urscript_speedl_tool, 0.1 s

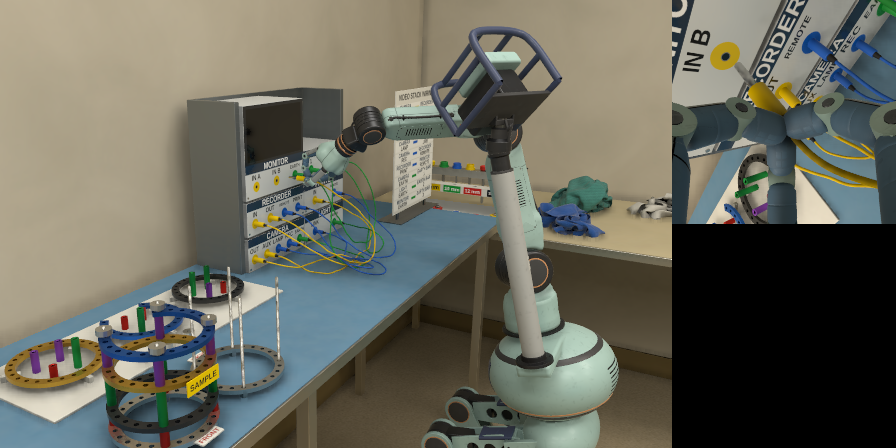R -79 362 1682, -65 64 41, 53 77 -35, 1, tips 0 -7 129, 8 4 132, -9 4 132. Base. Camera 606, 0 28 96, 100 0 0

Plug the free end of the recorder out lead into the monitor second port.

speedl(in_tool([-0.015, -0.014, 0.095, 0.02, -0.09, -0.08]), a=5)
rq_move(255)
set_thumb([0.000, 0.000, 0.000])
set_index([0.000, 0.000, 0.000])
set_middle([0.000, 0.000, 0.000])
set_base([0.000, 0.000, 0.00])
